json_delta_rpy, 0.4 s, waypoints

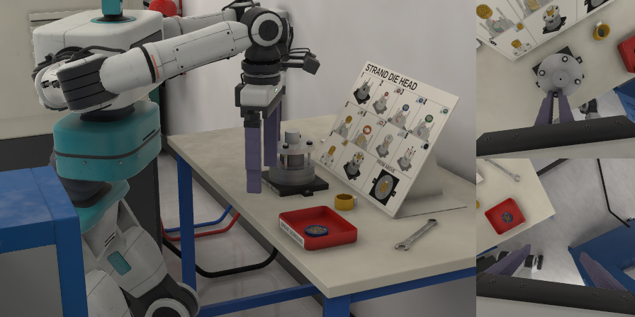R 479 -345 225, 0 0 -100, 0 -100 0, 128. L 392 202 124, 0 0 -100, 22 -98 0, 12. Base. Camera 762 -1642 706, -23 92 -32, 97 24 -2

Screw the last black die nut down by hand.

{"right": {"position": {"x": 0.0, "y": 0.0, "z": 0.1}}, "left": {"position": {"x": 0.0, "y": -0.1, "z": -0.1}, "rotation": {"roll": 0.0, "pitch": 0.0, "yaw": -53.6}, "grip": 0.00}, "base": {"forward": 0.1, "left": 0.0, "turn_left": 0.0}}
